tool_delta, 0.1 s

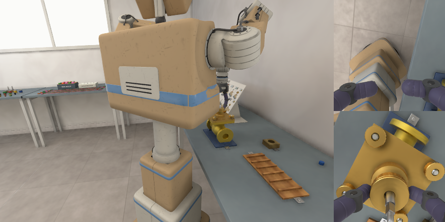R 284 321 895, 0 100 0, 83 0 56, 40, tips 0 -28 146, 0 28 146. L -18 188 1068, 0 100 0, 95 0 32, 25, tips 0 21 130, 0 -20 131. Base. Camera 504, -2 34 94, 100 5 0

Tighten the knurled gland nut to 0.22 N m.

R500500500500500508484t500515496i500478493 L500500500500500500501t500500500i500501500 B500500500
